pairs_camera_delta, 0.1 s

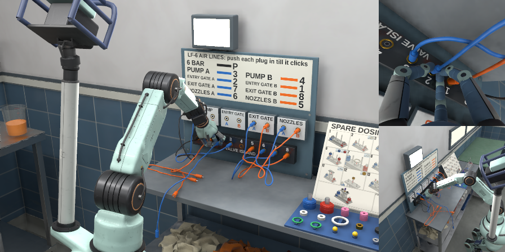R 113 75 1989, 39 58 71, -86 -4 50, 6, tips 0 -24 145, 2 0 143, -7 -1 147. Base. Camera 1677, -3 -95 -32

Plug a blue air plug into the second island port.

position x=+1 y=+0 z=+2 rotation rx=+0.0 ry=-0.1 rz=+0.0 grip=+32 thumb thumb_x=+0 thumb_y=+30 thumb_z=-18 index index_x=-33 index_y=-17 index_z=-37 middle middle_x=+40 middle_y=-19 middle_z=-43 | base forward=+0 left=+0 turn_left=+0.0
